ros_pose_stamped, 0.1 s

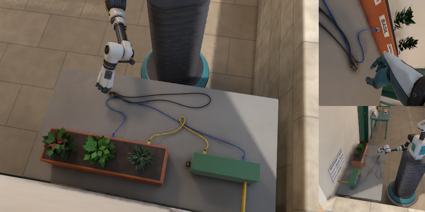R 399 -459 870, -8 -46 -89, 98 -17 0, 15, tips 15 26 124, 15 68 125, 6 44 74, -10 40 66, -21 39 60. Base. Camera 1011 -228 2075, -36 2 -93, 16 99 -4
pose: {position: {x: 0.3988, y: -0.4590, z: 0.8700}, orientation: {x: 0.744, y: 0.624, z: -0.183, w: 0.155}}
gripper: {position: 0.0152}
thumb: {thumb_x: 0.0150, thumb_y: 0.0256, thumb_z: 0.1243}
index: {index_x: 0.0150, index_y: 0.0680, index_z: 0.1251}
middle: {middle_x: 0.0063, middle_y: 0.0437, middle_z: 0.0740}
ring: {ring_x: -0.0098, ring_y: 0.0399, ring_z: 0.0662}
little: {little_x: -0.0211, little_y: 0.0387, little_z: 0.0598}
base: {forward: 0.0000, left: 0.0000, turn_left: 0.000}

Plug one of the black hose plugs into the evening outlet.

pose: {position: {x: 0.3995, y: -0.4570, z: 0.8638}, orientation: {x: 0.741, y: 0.622, z: -0.193, w: 0.164}}
gripper: {position: 0.0151}
thumb: {thumb_x: 0.0150, thumb_y: 0.0260, thumb_z: 0.1244}
index: {index_x: 0.0146, index_y: 0.0682, index_z: 0.1254}
middle: {middle_x: 0.0063, middle_y: 0.0438, middle_z: 0.0743}
ring: {ring_x: -0.0099, ring_y: 0.0400, ring_z: 0.0662}
little: {little_x: -0.0212, little_y: 0.0391, little_z: 0.0595}
